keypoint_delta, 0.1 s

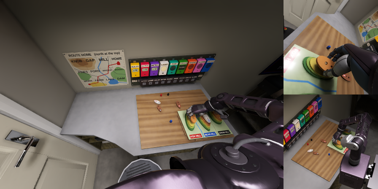R 344 580 290, 5 100 -3, -99 5 13, 32, tips 10 19 107, 21 63 106, 2 64 105, -11 71 102, -23 73 92. Base. Head -17 50. Camera 681, 0 77 64, 100 0 0

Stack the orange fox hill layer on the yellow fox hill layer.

R500507500486501503515499499t501524494i499489498m500488496r500500500l500500500 B500500500
